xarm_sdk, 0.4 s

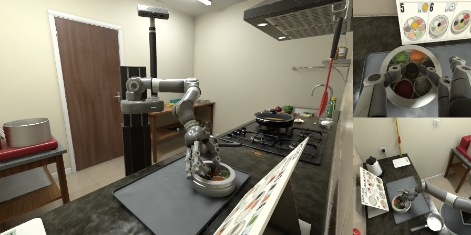R 766 183 80, 69 16 -71, 25 -97 2, 29, tips 0 -27 175, 30 99 175, 0 25 178, -30 99 175. Camera 1299 -174 419, -91 35 -22, 36 93 0
arm.set_servo_cartesian([766.4, 182.8, 80.4, 178.1, -45.1, 15.9])
arm.set_gripper_position(161)
arm.move_thumb(0.0, -27.3, 175.4)
arm.move_index(30.3, 99.4, 174.8)
arm.move_middle(0.0, 24.8, 177.9)
arm.move_ring(-30.3, 99.4, 174.8)

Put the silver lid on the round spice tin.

arm.set_servo_cartesian([766.2, 182.8, 80.3, 178.1, -45.1, 16.1])
arm.set_gripper_position(248)
arm.move_thumb(0.0, -35.3, 175.4)
arm.move_index(30.3, 119.6, 161.2)
arm.move_middle(0.0, 32.8, 177.9)
arm.move_ring(-30.3, 119.5, 161.2)
